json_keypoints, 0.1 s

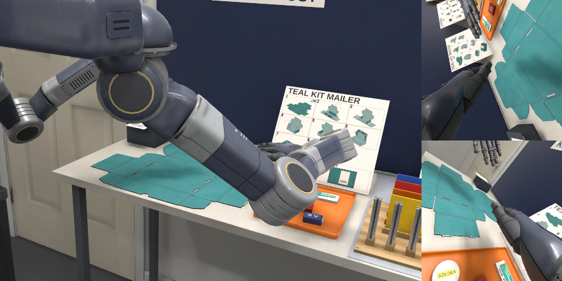R 580 -301 865, 20 32 -93, 50 78 38, 29, tips 56 104 75, 26 141 100, 4 153 102, -18 144 98, -40 121 88. L 588 63 988, 61 30 -73, -27 95 16, 28, tips 55 -104 74, 26 -142 100, 4 -153 102, -17 -141 102, -40 -122 86. Base. Camera -469 -616 1344, 85 41 -33, 45 -89 5
{"right": {"points": [555.7, -339.2, 976.0, 567.5, -320.1, 855.6, 591.8, -282.2, 873.9], "thumb": [55.6, 103.5, 74.5], "index": [26.3, 141.2, 99.9], "middle": [4.5, 153.0, 102.0], "ring": [-17.5, 144.4, 97.7], "little": [-39.6, 121.1, 87.7]}, "left": {"points": [514.8, 26.9, 1076.3, 581.5, 86.0, 992.4, 594.6, 40.1, 984.4], "thumb": [55.2, -103.9, 74.2], "index": [26.3, -141.5, 99.6], "middle": [4.1, -152.9, 102.3], "ring": [-17.0, -141.2, 102.1], "little": [-39.8, -122.1, 86.5]}, "base": [0.0, 0.0, 0.000]}

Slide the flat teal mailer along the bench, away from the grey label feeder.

{"right": {"points": [555.7, -339.3, 976.3, 567.5, -320.2, 855.9, 591.9, -282.2, 874.2], "thumb": [56.1, 103.3, 74.5], "index": [26.5, 143.3, 96.8], "middle": [4.0, 152.2, 102.6], "ring": [-17.6, 144.6, 97.6], "little": [-39.3, 122.3, 85.4]}, "left": {"points": [506.5, 37.8, 1046.1, 563.5, 82.7, 947.5, 575.2, 35.6, 944.8], "thumb": [55.0, -103.9, 74.2], "index": [26.5, -143.5, 96.6], "middle": [4.0, -152.9, 102.3], "ring": [-18.1, -145.0, 97.3], "little": [-39.5, -123.2, 85.4]}, "base": [0.0, 0.1, 0.000]}
